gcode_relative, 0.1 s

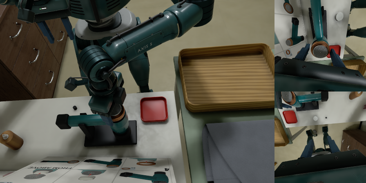R 316 -94 318, 0 0 -100, 0 -100 0, 46. L 498 13 170, -1 1 -100, -89 45 1, 68. Base. Camera 812 80 710, -56 1 -83, 16 98 -9

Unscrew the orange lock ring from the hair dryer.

T2 G91 G1 X0.0 Y0.0 Z0.0 A0.0 B0.0 C-12.1 S68.2
